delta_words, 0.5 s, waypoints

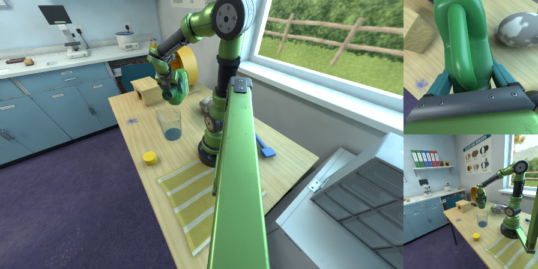R -148 331 664, 7 84 53, 99 0 -13, 80. Camera 549, 0 71 71, 100 0 0

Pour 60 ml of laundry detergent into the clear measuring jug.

R up 27 near 1 tipnear 5 tipleft 1 close 9
